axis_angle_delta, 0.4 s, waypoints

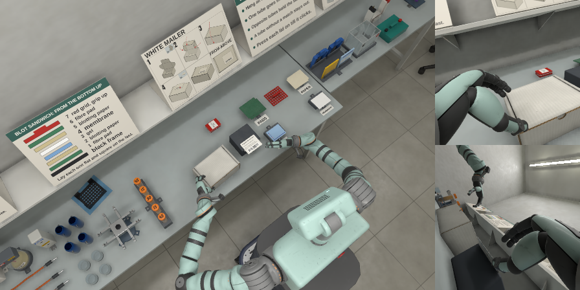R 475 -236 891, 62 66 -42, 1 53 85, 30, tips 12 18 104, 17 60 106, 3 61 106. L 493 130 956, 20 -57 -80, -98 -10 -17, 55, tips 13 -5 105, 18 -72 105, 3 -73 105. Base. Camera 36 351 2524, 34 -22 -92, -61 -79 -4

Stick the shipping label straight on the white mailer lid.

right position: 2.5 1.4 -0.9; rotation: -0.84 -0.36 -0.39 0.2; gripper: 2.1; thumb: 0.1 0.6 0.0; index: 0.0 -0.4 0.0; middle: 0.1 -0.4 -0.1
left position: 0.0 -0.1 -0.1; rotation: 0.49 0.86 -0.15 0.1; gripper: 2.7; thumb: 0.0 -1.5 0.0; index: 0.0 1.4 0.0; middle: 0.0 1.4 0.0
base: 0.0 0.0 0.0
